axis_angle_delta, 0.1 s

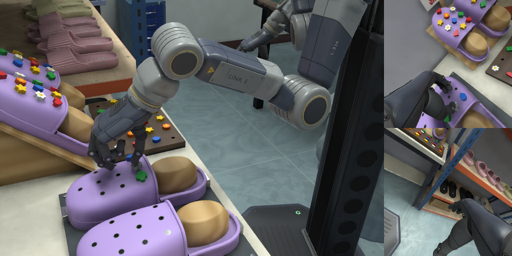R 137 -289 11, 1 0 -100, 100 0 1, 96, tips 15 -12 123, 21 106 124, 4 106 125, -13 107 122, -28 104 102. L 522 335 105, -7 -4 -100, -100 3 7, 28, tips 15 -27 123, 24 -69 125, 6 -70 125, -10 -40 66, -22 -39 60. Base. Camera 456 934 523, -9 -86 -51, -100 9 1

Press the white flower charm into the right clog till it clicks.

right position: 0.2 0.1 0.1; rotation: -0.49 0.87 -0.04 0.2
left position: 0.0 -0.1 -0.3; rotation: -0.74 0.60 -0.30 0.4; gripper: 3.3; thumb: 0.1 0.5 0.4; index: 0.0 0.0 0.0; middle: 0.0 0.0 -0.1; ring: 0.0 0.0 0.0; little: 0.0 0.0 -0.1
base: 0.0 0.0 0.0
